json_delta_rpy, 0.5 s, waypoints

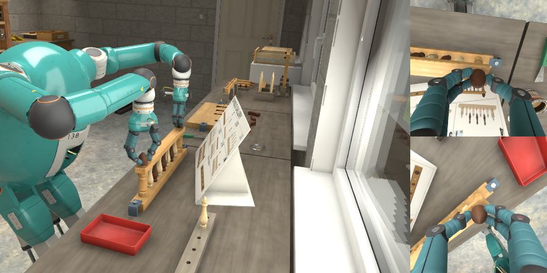R 434 -129 158, -1 0 -100, -63 -78 0, 20, tips 0 -20 146, 12 18 147, -12 17 146. L 438 251 156, 0 -1 -100, -4 100 -1, 20, tips 0 19 145, 12 -18 147, -12 -18 146. Base. Camera 806 -1041 594, -19 92 -35, 97 22 6

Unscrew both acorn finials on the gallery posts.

{"right": {"position": {"x": 0.3, "y": -0.6, "z": 2.7}, "rotation": {"roll": -0.1, "pitch": -0.3, "yaw": -31.9}, "grip": 0.24, "thumb": {"thumb_x": 0.0, "thumb_y": -4.6, "thumb_z": -0.8}, "index": {"index_x": 0.0, "index_y": 4.2, "index_z": -0.1}, "middle": {"middle_x": 0.0, "middle_y": 5.1, "middle_z": -0.7}}, "left": {"position": {"x": 1.2, "y": -0.7, "z": 2.5}, "rotation": {"roll": 0.4, "pitch": 0.0, "yaw": -31.7}, "grip": 0.26, "thumb": {"thumb_x": 0.0, "thumb_y": 5.3, "thumb_z": 0.3}, "index": {"index_x": 0.0, "index_y": -7.2, "index_z": -0.1}, "middle": {"middle_x": 0.0, "middle_y": -5.4, "middle_z": 0.2}}, "base": {"forward": -0.1, "left": 0.0, "turn_left": 0.0}}
